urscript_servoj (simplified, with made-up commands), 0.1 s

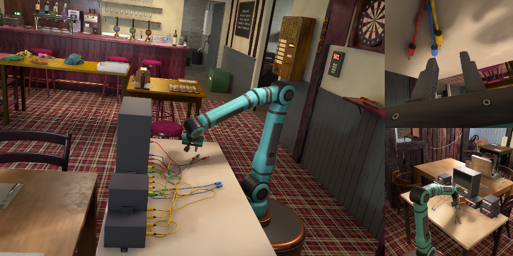R joints -7 -9 124 -33 88 129, 470 -69 73, -25 -57 -78, 92 -40 1, 31. Camera 1056 1527 767, -32 -89 -32, -95 30 12
servoj([-0.1259, -0.1640, 2.1603, -0.5696, 1.5349, 2.2506])
rq_move(183)

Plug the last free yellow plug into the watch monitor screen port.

servoj([-0.1273, -0.1577, 2.1539, -0.5300, 1.5684, 2.3000])
